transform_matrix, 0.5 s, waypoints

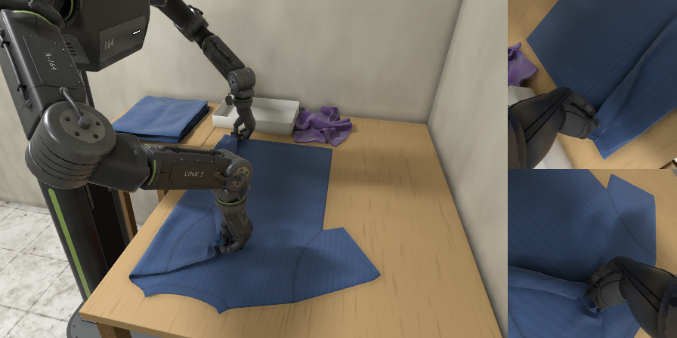R 404 -184 27, -57 0 -82, 82 0 -57, 0, tips 12 40 101, 19 48 106, 4 49 105, -10 42 102, -24 44 92. L 290 311 26, -57 0 -82, -82 0 57, 0, tips 14 -39 102, 17 -50 105, 3 -47 105, -10 -43 102, -24 -44 92. Base. Camera 611 -768 612, -19 82 -54, 97 23 0
right matrix: 0.004 0.819 -0.573 0.404 1.000 -0.004 0.001 -0.184 -0.002 -0.573 -0.819 0.027; gripper: 0.000; thumb: 0.012 0.040 0.101; index: 0.019 0.048 0.106; middle: 0.004 0.049 0.105; ring: -0.010 0.042 0.102; little: -0.024 0.044 0.092
left matrix: -0.005 -0.821 -0.572 0.290 -1.000 0.003 0.004 0.311 -0.002 0.572 -0.821 0.026; gripper: 0.000; thumb: 0.014 -0.039 0.102; index: 0.017 -0.050 0.105; middle: 0.003 -0.047 0.105; ring: -0.010 -0.043 0.102; little: -0.024 -0.044 0.092
base: 0.000 0.000 0.000

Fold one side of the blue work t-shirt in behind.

right matrix: 0.005 0.821 -0.572 0.408 1.000 -0.005 0.001 -0.184 -0.002 -0.572 -0.821 0.027; thumb: 0.014 0.042 0.100; index: 0.017 0.043 0.103; middle: 0.004 0.046 0.104; ring: -0.010 0.048 0.102; little: -0.024 0.049 0.092
left matrix: -0.006 -0.822 -0.569 0.293 -1.000 0.004 0.004 0.311 -0.001 0.569 -0.822 0.027; thumb: 0.014 -0.041 0.100; index: 0.017 -0.043 0.103; middle: 0.003 -0.047 0.104; ring: -0.010 -0.048 0.102; little: -0.024 -0.050 0.092
